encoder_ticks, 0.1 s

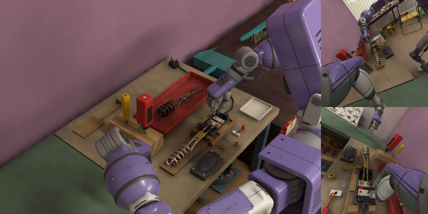R joints 119 59 -94 111 101 -48 -22, 486 -123 916, 1 4 -100, 36 93 4, 1, tips 16 35 124, 17 57 126, 6 45 63, -10 43 56. L joints 113 82 -73 102 122 -78 -58, 435 324 983, 1 0 -100, -23 97 0, 66, tips 15 8 124, 16 -102 125, 6 -43 74, -10 -40 66. Torso joints 372. Base. Camera -154 909 1926, 51 -57 -64, -74 -68 2
3407,2716,981,3316,3202,1497,1798,1,16,35,124,17,57,126,6,45,63,-10,43,56,3328,2983,1217,3209,3434,1158,1387,66,15,8,124,16,-102,125,6,-43,74,-10,-40,66,372,0,0,2048

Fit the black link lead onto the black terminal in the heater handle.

3406,2716,980,3320,3198,1499,1804,0,17,44,121,17,49,122,6,45,62,-10,43,56,3329,2983,1217,3209,3433,1157,1388,66,15,8,124,16,-102,125,6,-44,74,-10,-40,66,372,0,0,2048
